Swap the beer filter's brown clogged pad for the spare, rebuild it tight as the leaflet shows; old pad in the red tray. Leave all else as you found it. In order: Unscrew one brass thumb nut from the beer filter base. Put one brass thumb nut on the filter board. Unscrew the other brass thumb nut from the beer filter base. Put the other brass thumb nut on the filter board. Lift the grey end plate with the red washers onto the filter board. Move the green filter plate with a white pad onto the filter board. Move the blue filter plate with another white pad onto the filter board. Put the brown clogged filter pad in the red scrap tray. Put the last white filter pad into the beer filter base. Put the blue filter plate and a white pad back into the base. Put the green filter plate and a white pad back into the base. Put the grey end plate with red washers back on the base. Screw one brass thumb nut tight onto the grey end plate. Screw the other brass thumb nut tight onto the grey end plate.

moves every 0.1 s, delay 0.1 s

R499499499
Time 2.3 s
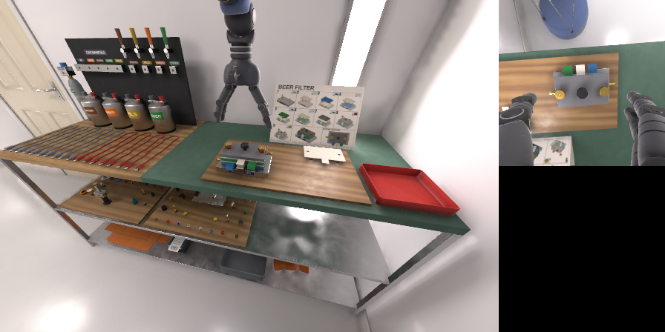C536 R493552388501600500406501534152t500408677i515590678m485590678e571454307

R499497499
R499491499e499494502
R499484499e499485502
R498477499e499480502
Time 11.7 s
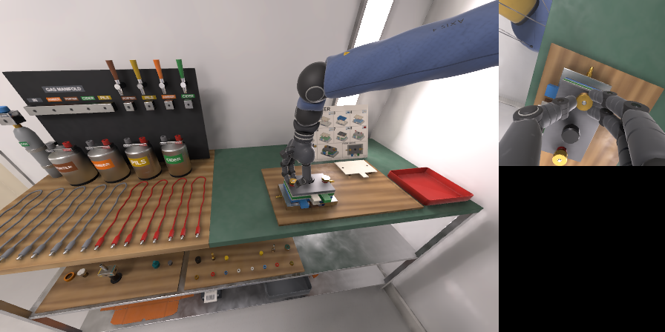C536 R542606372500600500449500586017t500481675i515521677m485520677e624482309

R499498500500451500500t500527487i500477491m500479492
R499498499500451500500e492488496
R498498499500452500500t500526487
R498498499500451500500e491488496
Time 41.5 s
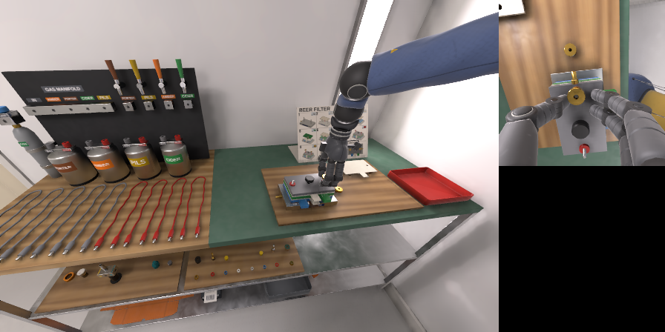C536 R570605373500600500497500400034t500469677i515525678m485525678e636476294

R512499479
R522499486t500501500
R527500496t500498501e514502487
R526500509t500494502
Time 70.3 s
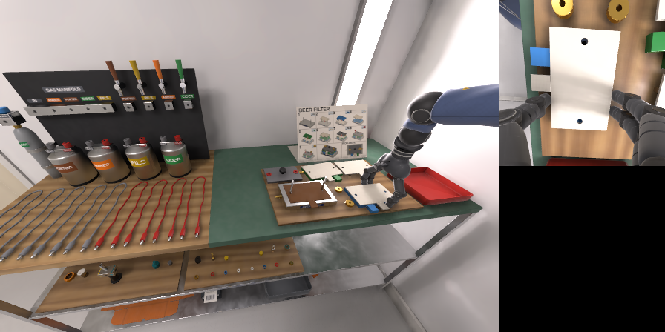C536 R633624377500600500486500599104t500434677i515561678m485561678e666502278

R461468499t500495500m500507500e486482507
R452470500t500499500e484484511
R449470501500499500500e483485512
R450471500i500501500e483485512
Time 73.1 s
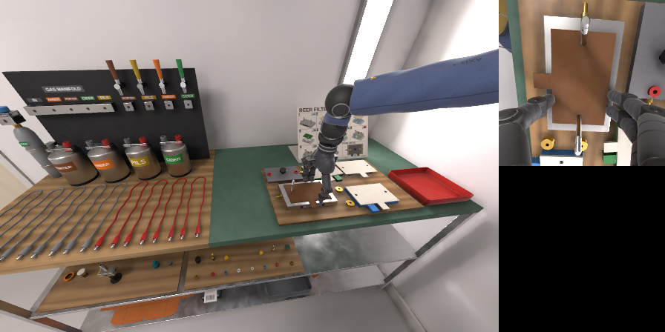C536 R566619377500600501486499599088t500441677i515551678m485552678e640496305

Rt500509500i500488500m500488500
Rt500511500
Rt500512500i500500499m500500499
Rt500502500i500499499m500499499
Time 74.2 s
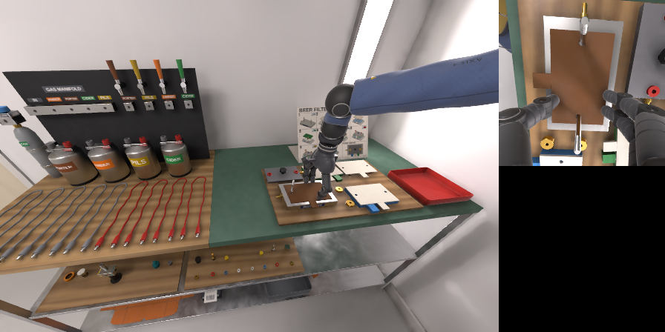C536 R566619377500600501486499599075t500449676i515546678m485546678e641496305

R498481498
R498474498
R499469499
R499466499e497483490
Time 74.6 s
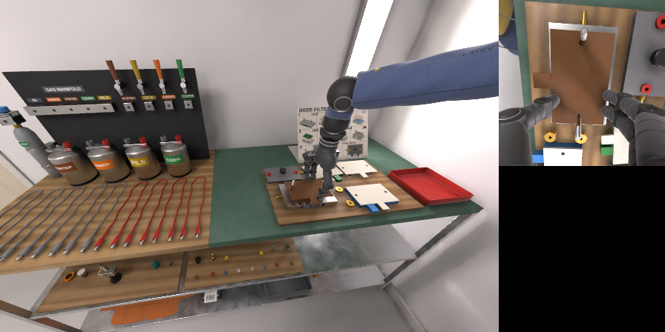C536 R566613376500600502486498599075t500449676i515546678m485546678e640492303

R499467499e496482490
R499470499e497486492
R501476500e499491493
R511483502e504495492
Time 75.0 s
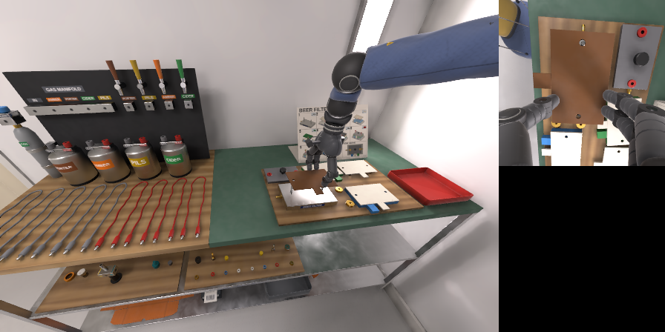C536 R566600377500600502486498599075t500449676i515546678m485546678e639484298

R523487503e509498489
R538494504e516502485
R548502505e520507484
R553505507e521509485
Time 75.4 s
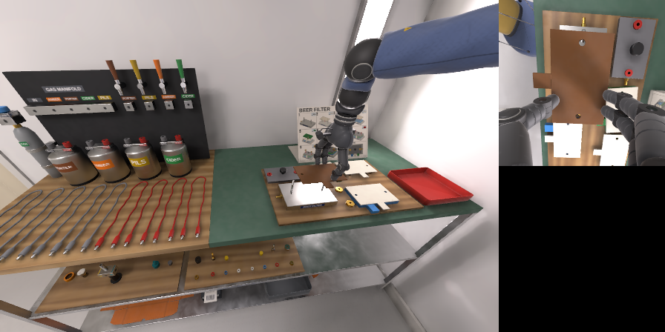C536 R579595378500600501486499599075t500449676i515546678m485546678e645483291

R553505507e519509486
R552505507e518510487
R551505506e516510488
R552506506e515509489
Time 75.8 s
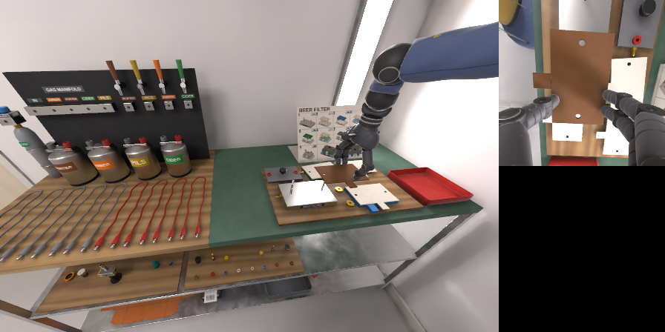C536 R598597381499600501486499599075t500449676i515546678m485546678e651486286

R552506506e513509491
R553507506e512510492
R552507506500501499500e511511494
R552506506e509510496
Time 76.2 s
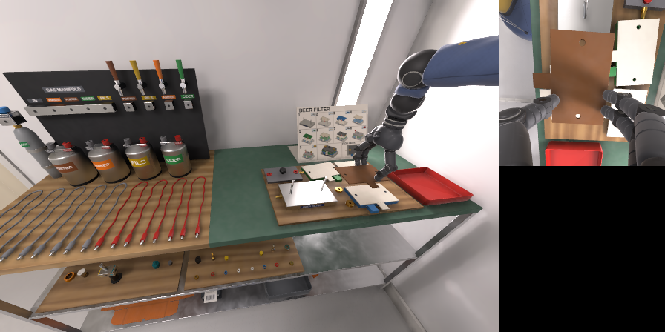C536 R622601384499600501486499599075t500449676i515546678m485546678e656489282

R552506506e508510498
R551506506e507511499
R552506507e505511501
R552507507e503511504
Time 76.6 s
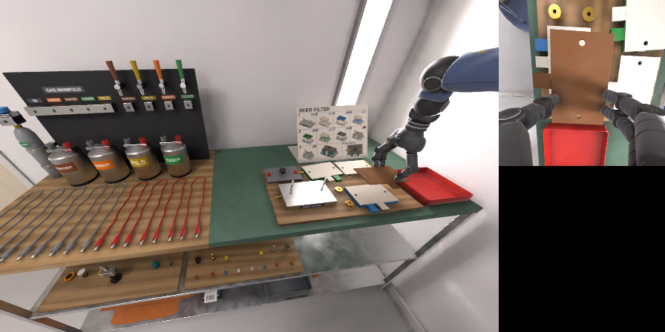C536 R647605388499600501487499599075t500449676i515546678m485546678e660494280

R552507507e503512506
R552507506e502513508
R551506506e500513510
R552505506e498514514
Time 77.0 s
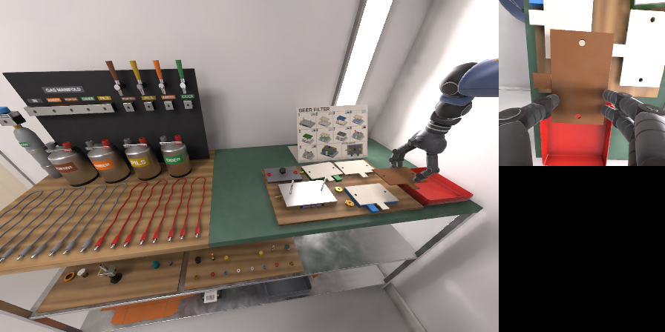C536 R667608391499600501487499599075t500449676i515546678m485546678e661497281

R552506506e497517516
R552506507e498525519
R551506507e497530522
R550506506
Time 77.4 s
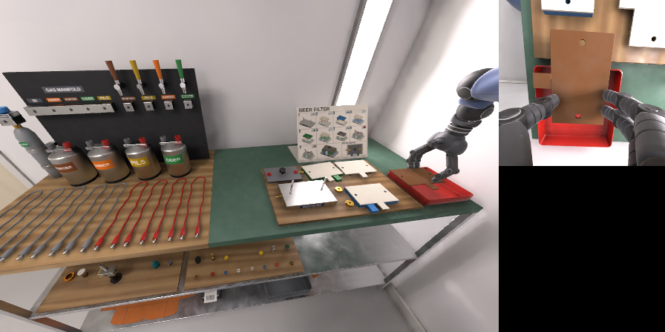C536 R691611394499600501487499599075t500449676i515546678m485546678e660504287

R546507505501501498500
R531509504
R517511502
R506506501500500499500
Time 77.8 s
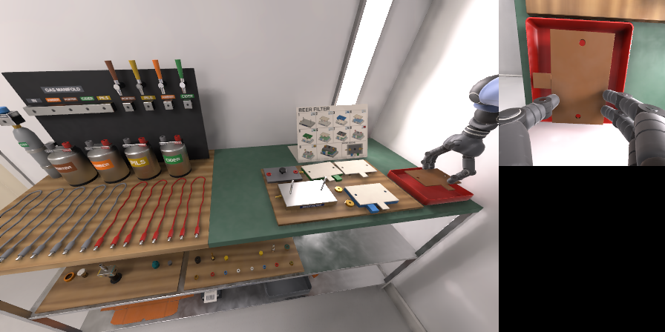C536 R710615396500600501488499599075t500449676i515546678m485546678e658513296

hold
hold
hold
R498499499
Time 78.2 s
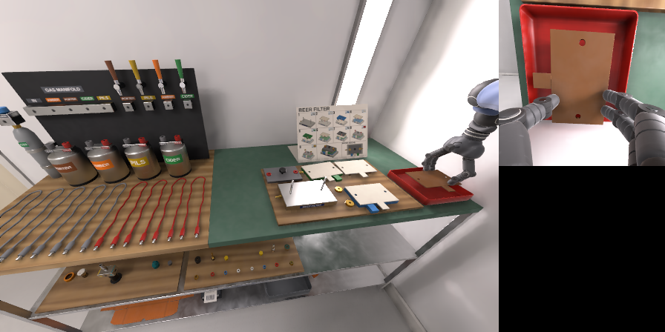C536 R712617397500600501488499599075t500449676i515546678m485546678e657515297

R498499499
hold
R497498498
hold
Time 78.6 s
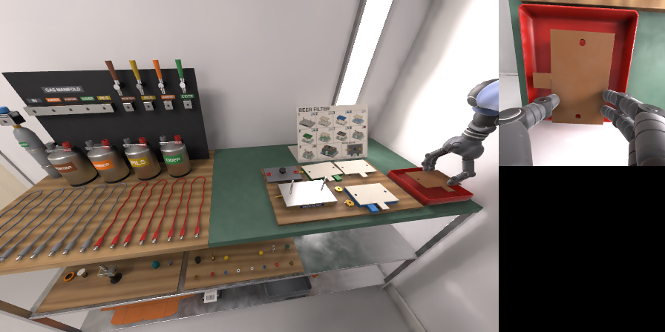C536 R712617397500600501488499599075t500449676i515546678m485546678e657515297

hold
hold
R496506498500499500500
R494514497
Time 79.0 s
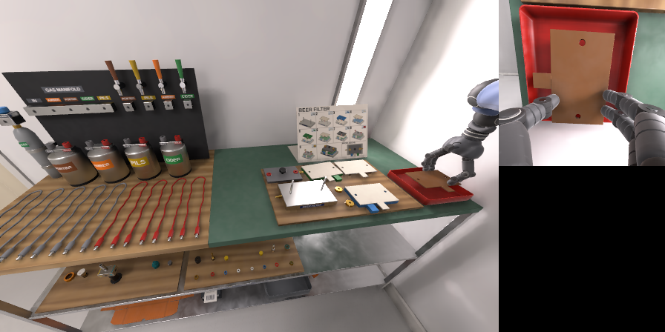C536 R711617397501600501488499599075t500449676i515546678m485546678e658515297

R495519498500499499500
R497518499
R497514499500500500500
R498508498e501518507
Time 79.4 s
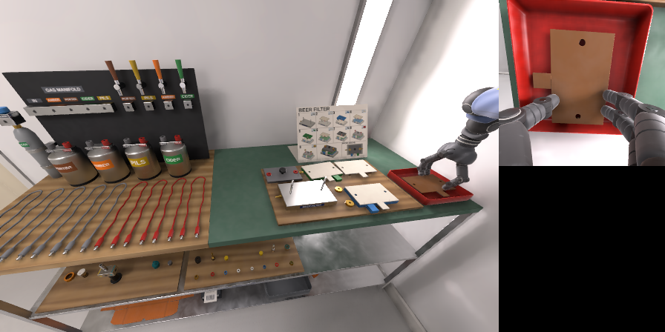C536 R710626396501600501486499599075t500449676i515546678m485546678e660519296

R498503499
hold
hold
R499499499t500509499i500492499m500492499
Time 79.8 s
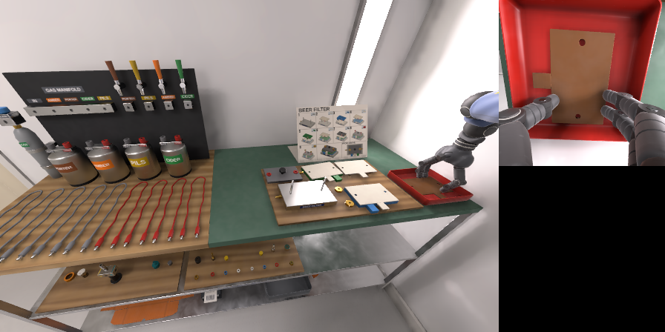C536 R710628396501600501487499599075t500448676i515546678m485546678e661521296

R499498499t500504500i500499500m500499500
R499493498t500498500i500506500m500506500
R499485498t500495500i500509500m500509500
R498473499i500509500
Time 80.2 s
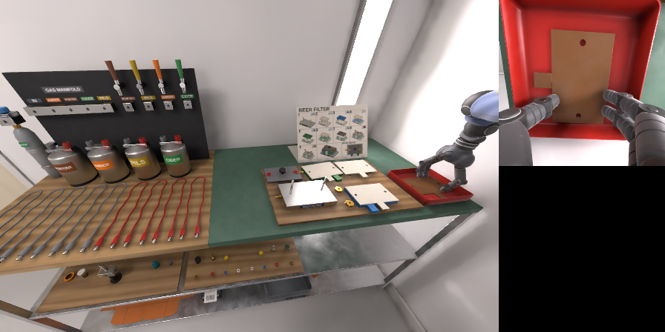C536 R710626396501600501487499599078t500448676i515549678m485549678e661521296

R498467499i500505500
R498476499
hold
hold
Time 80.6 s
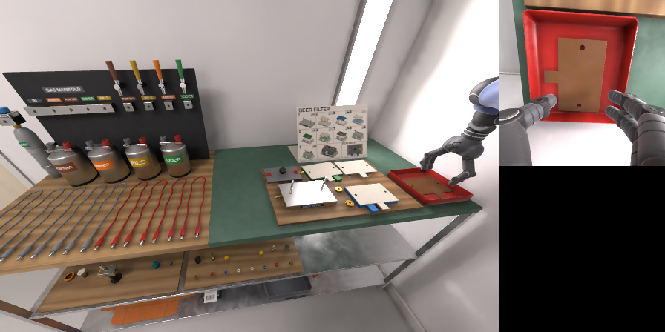C536 R710616396501600501487499599088t500444676i515555678m485555678e660516296

hold
R491491503t500496500i500504500m500504500
R481485507t500488500i500512500m500513500
R467487514t500485500i500515500m500515500
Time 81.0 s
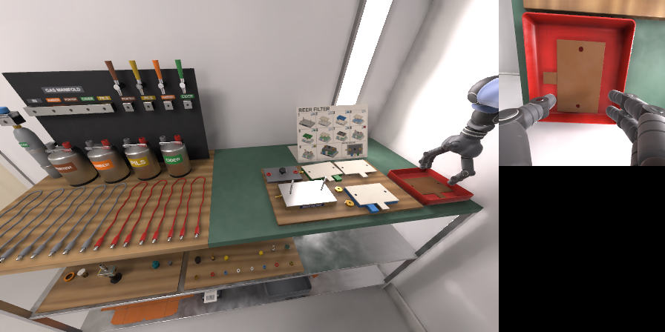C536 R708615397501600501487499599093t500441676i515557678m485557678e658516296

R456495518e487497514
R451501521
R450501522
R450500523500499501500
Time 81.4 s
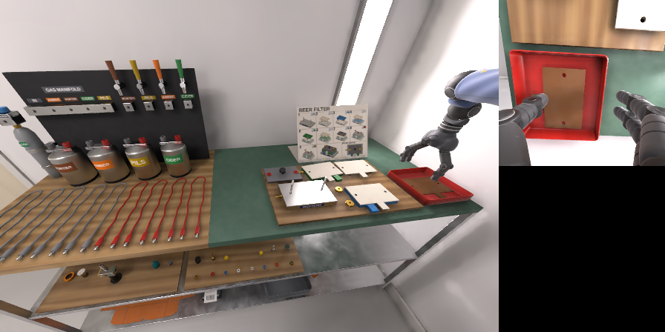C536 R690614406501600501487499599119t500428676i515570678m485570678e655512299

R451500522
R450500522e481503521
R450500522e480503521
R449499523e478504522
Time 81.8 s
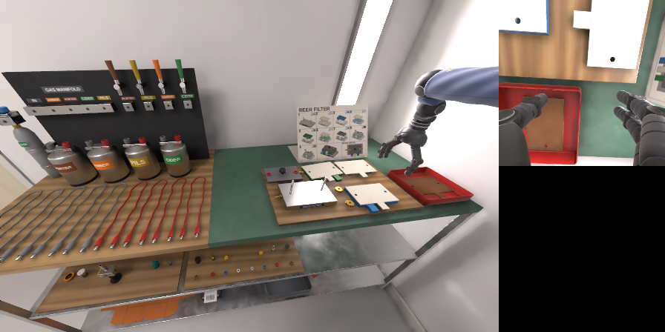C536 R667614417501600501486499599120t500428676i515570678m485570678e647511307

R451500522501499501500
R452500521
R457501519
R470505513
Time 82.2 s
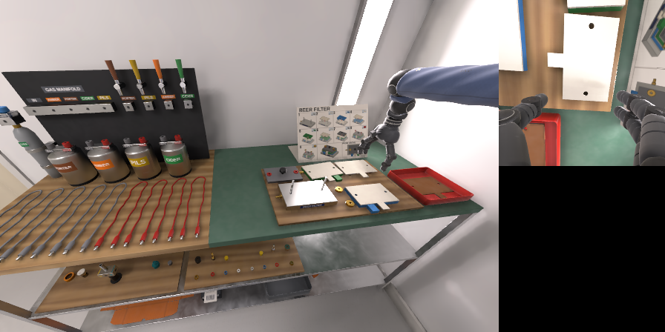C536 R647615426500600501485499599120t500428676i515570678m485570678e639512315

R484509506
R495506501
R498501499
hold
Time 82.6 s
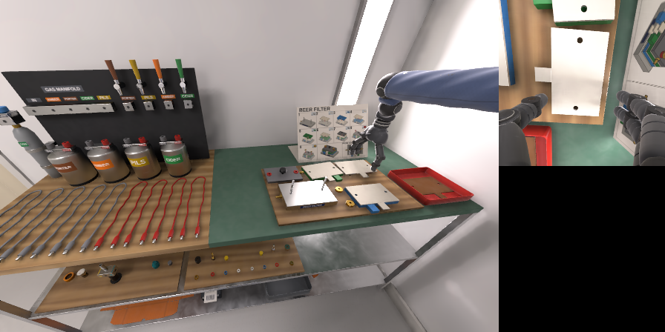C536 R643618427500600501485499599120t500428676i515571678m485570678e638514316

R498498499
hold
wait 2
R500498499
hold
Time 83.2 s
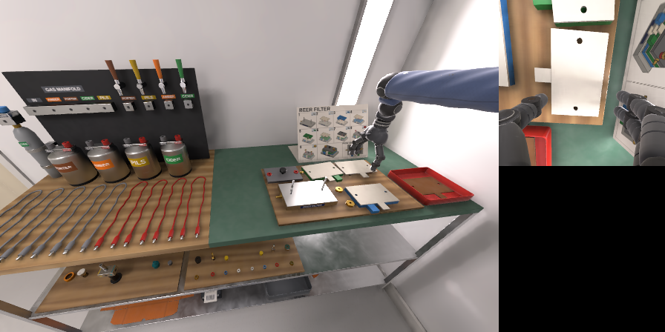C536 R643618427500600502485498599120t500428676i515571678m485570678e638514316

hold
hold
R495498495500501500500
R492498491
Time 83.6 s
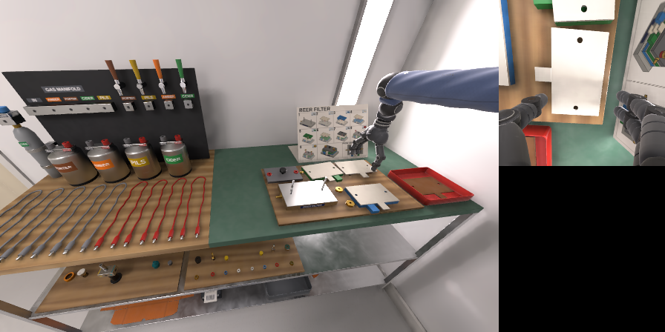C536 R643618427500600502485498599120t500428676i515571678m485570678e638514316

R494498493
R497498497
hold
hold
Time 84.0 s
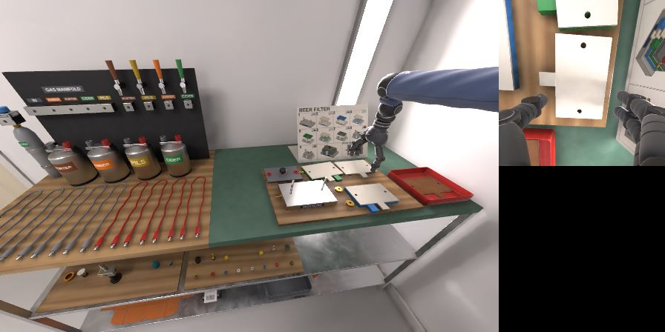C536 R642618425500600502486498599120t500428676i515571678m485570678e640514314

R499505499t500513500i500492500m500492500e496505506
R499511499t500516500i500488500m500488500
R499512499i500488500m500488500
R499509499t500504500i500488500m500488500
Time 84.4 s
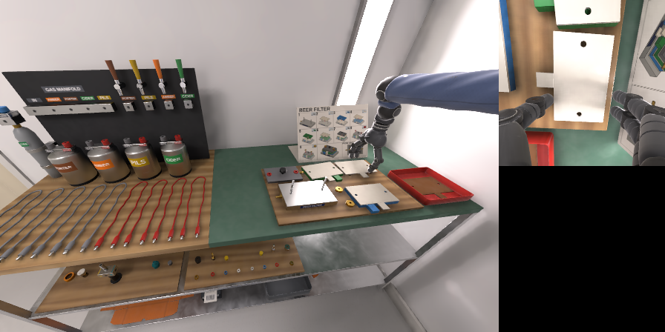C536 R642621425500600501486499599098t500441676i515562678m485561678e640514315

R498504499t500501500i500488500m500488500
Rt500502500i500488500m500488500
Rt500506500i500488500m500488500
Rt500508500i500488500m500488500
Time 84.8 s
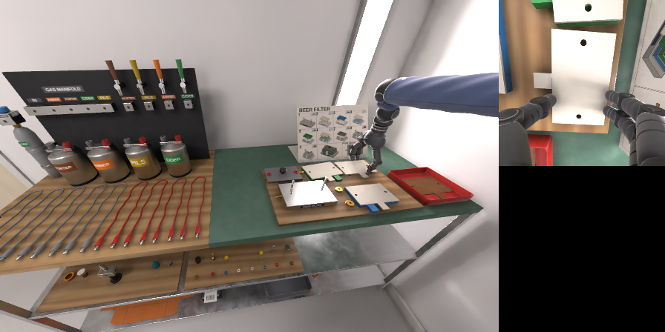C536 R642623426500600501486498599081t500444676i515547678m485547678e640516315

Rt500512500i500499500m500495500
Rt500512500i500502500m500501500
Rt500503500i500498499m500498499
Rt500505499i500493499m500493499
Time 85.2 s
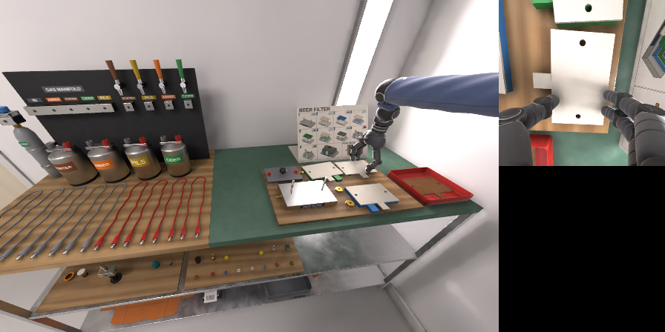C536 R642623425500600502486498599075t500449677i515547678m485547678e641516315

Rt500509499i500489499m500490499
Rm500490499
hold
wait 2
R494491495
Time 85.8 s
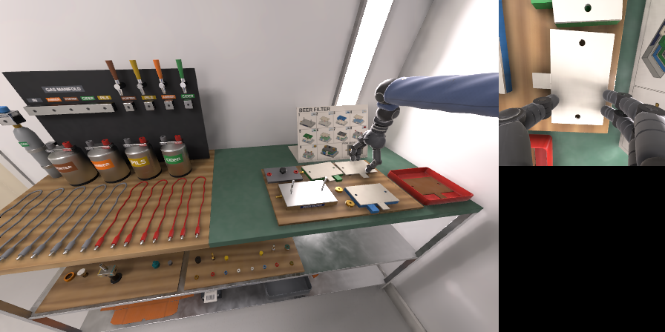C536 R642623426500600502486498599075t500448676i515546678m485546678e640516315

R486481491
R474473483
R463472477e505479486
R458473474e500470486
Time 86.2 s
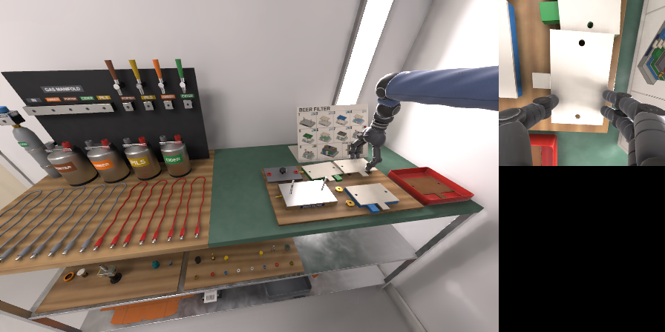C536 R636617422500600502486498599075t500448676i515545678m485545678e643511311

R457475474e498472488
R457475474e500479488
R457475474e496477489
R457476474e492473490
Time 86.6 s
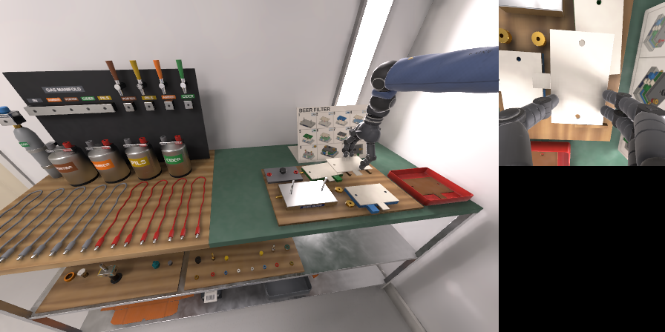C536 R617605410500600502486498599075t500448676i515545678m485545678e644496302

R456478473e493478492
R455485472e497488494
R453492471
R452496471
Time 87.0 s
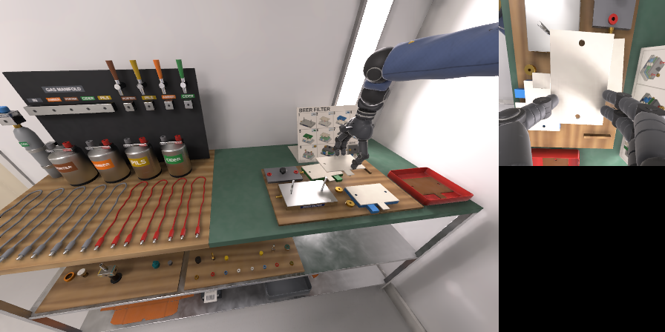C536 R601598400501600502486498599075t500448676i515545678m485545678e643489298

R453496471
R453496471499499500500e494495502
R453496472e492494504
R455497473e493496505
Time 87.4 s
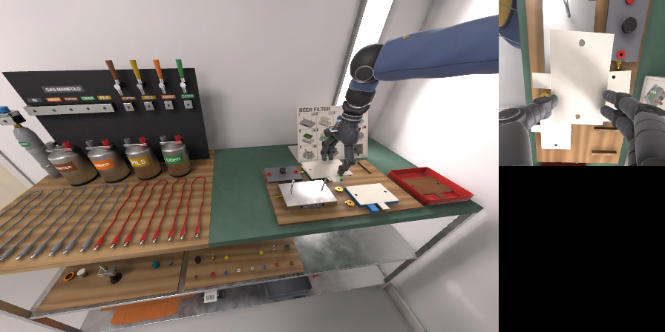C536 R579597386501600503485498599075t500448676i515545678m485545678e641485297

R459498476e494499506
R474504485e497504506
R487509493e500508505
R496508497
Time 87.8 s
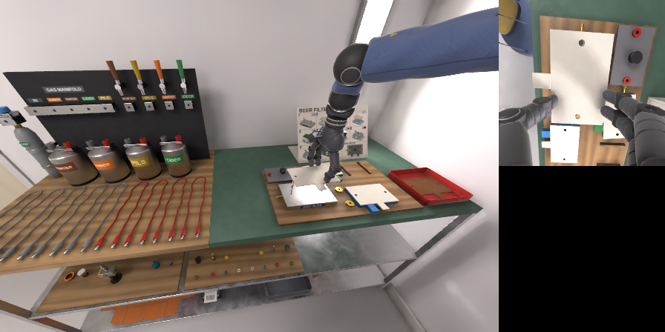C536 R567597378501600503485498599075t500448676i515545678m485545678e639485299

hold
hold
hold
R499499500499500501500
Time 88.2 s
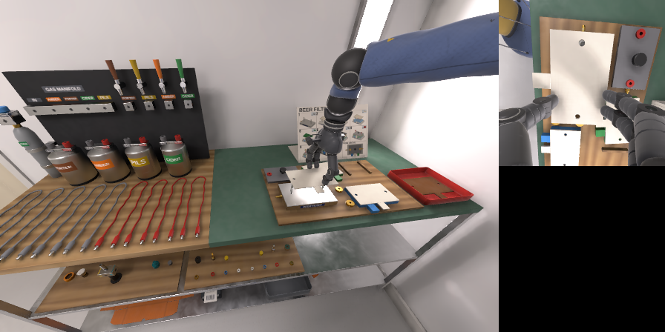C536 R566599377500600502485498599075t500448676i515545678m485545678e639486299

R499501501
R499502501
R498502500
R498502499
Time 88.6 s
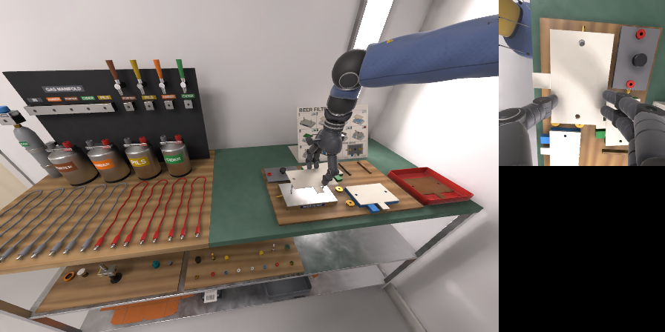C536 R566600377499600501485499599075t500448676i515545678m485545678e639486300

R499502499
R499502499
R499502499
hold
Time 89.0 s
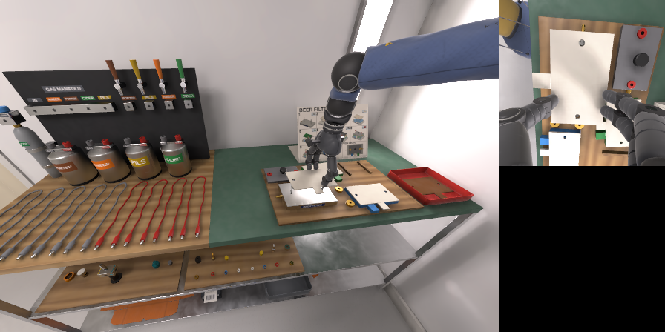C536 R566602377499600501485499599075t500448676i515545678m485545678e640488300

R499500499
hold
hold
R498504500
R498510500
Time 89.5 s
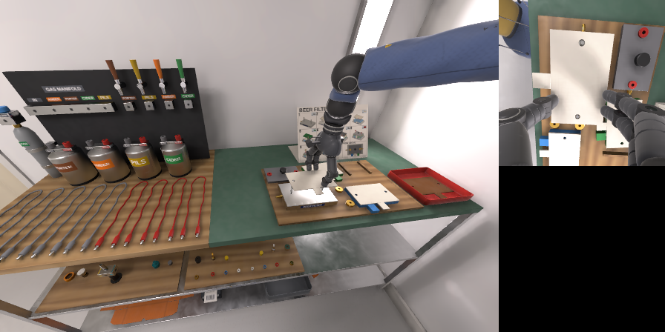C536 R566602377499600501485499599075t500448676i515545678m485545678e640488300

R499518499
R499523499e503513507
R499526499e502514508
R498524500e503515508
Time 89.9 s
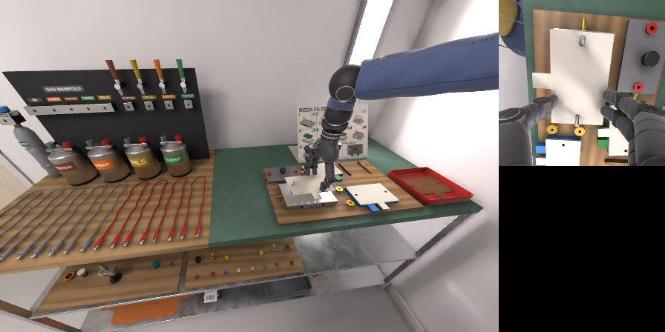C536 R566610377499600501485499599075t500448676i515545678m485545678e640492303

R498518500
R499511499
R499505499
R499501499
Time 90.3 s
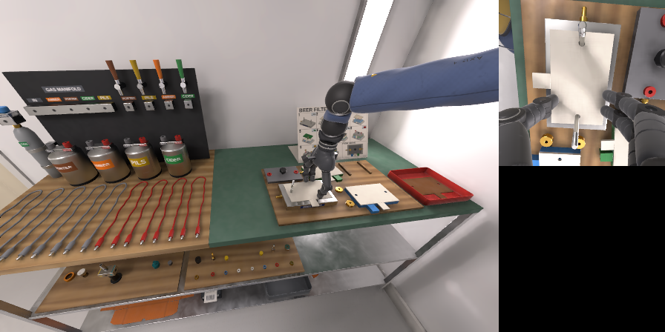C536 R566619377499600501485499599075t500448676i515545678m485545678e641497305

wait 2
Rt500508500i500494500m500494500
R499497499t500496501i500507501m500507501
Rt500485501i500522501m500522501
R498494499t500478500i500527500m500527500
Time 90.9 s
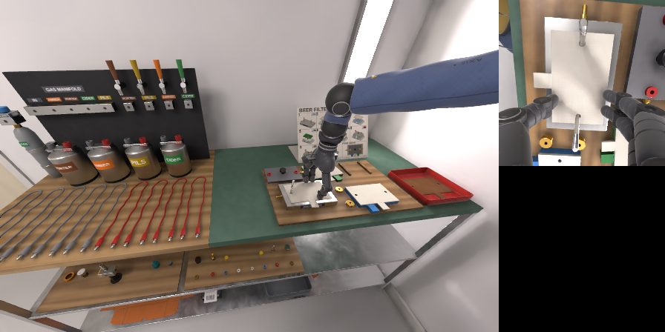C536 R566619377499600501485499599079t500446677i515548679m485548679e641497305

R498483500t500483499i500520498
R499470500t500491499i500509498e498485492
R502457499e498478486
R509452499e501477482
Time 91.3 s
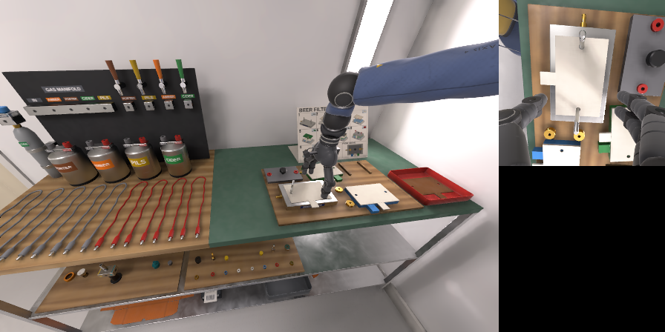C536 R566610377499600501485499599123t500426677i515572678m485572679e641493303

R526466499e510486479
R544485499e519497478
R554496499e524504477
R555499499e523506478
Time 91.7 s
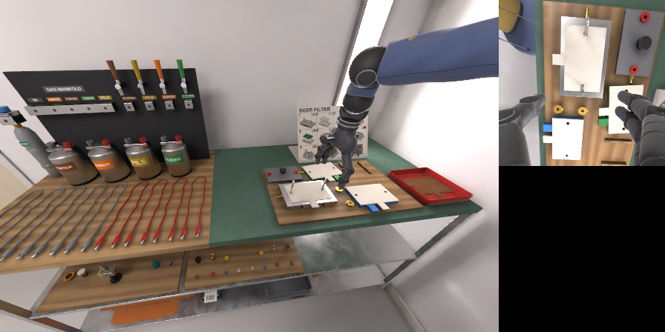C536 R583598377499600501485499599124t500426677i515573678m485573678e648487291

R553503498e521508480
R551508497e520510482
R549515498500501499500e519514486
R548522499e518517490
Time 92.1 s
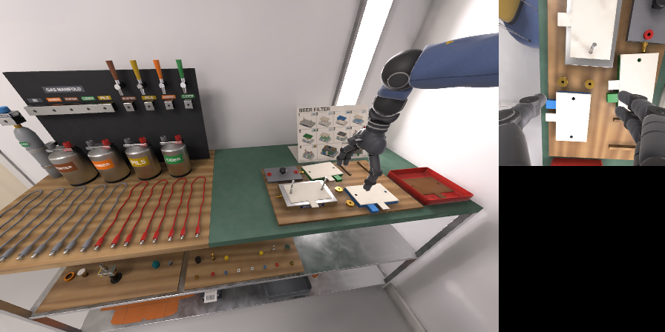C536 R603601377499600501485499599124t500426677i515573678m485573678e655489284

R547526499e517518491
R546525499500500499500
R545525498
R541522498
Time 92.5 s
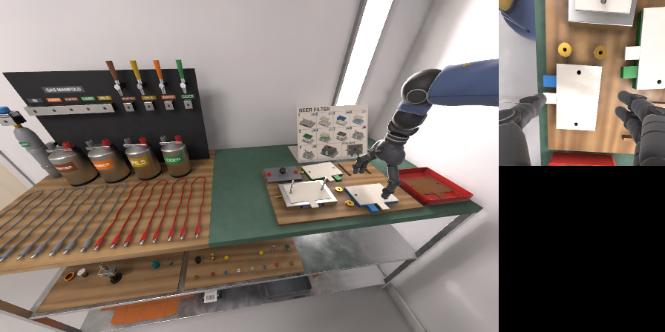C536 R623612377499600500486500599124t500426677i515573678m485573678e662496279

R527520498
R513517499e503509502
R503509500500500498500e499504504
hold
